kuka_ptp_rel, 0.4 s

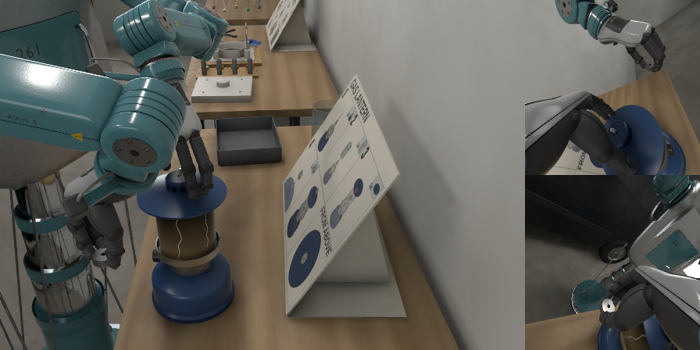R joints 92 33 -104 54 121 -107 -141, 465 -296 217, 0 -1 -100, -95 30 0, 19, tips 14 29 124, 24 64 125, 6 63 126. L joints 66 -1 -70 88 34 -82 48, 465 -118 231, 0 0 -100, -87 50 0, 85, tips 15 6 124, 21 -93 126, 4 -94 125. Torso joints 439. Base. Camera 858 -667 608, -37 79 -49, 91 42 -2

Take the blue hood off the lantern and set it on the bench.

R: GRIP(4.4)
L: PTP_REL {A1 -0.17, A2 0.16, A3 -0.08, A4 0.02, A5 -0.09, A6 0.20, A7 -0.04}
L: GRIP(51.3)
L: SET_thumb({thumb_x 0.0, thumb_y -13.0, thumb_z 0.6})
L: SET_index({index_x -0.1, index_y 15.5, index_z 0.0})
L: SET_middle({middle_x 0.1, middle_y 14.5, middle_z 0.0})
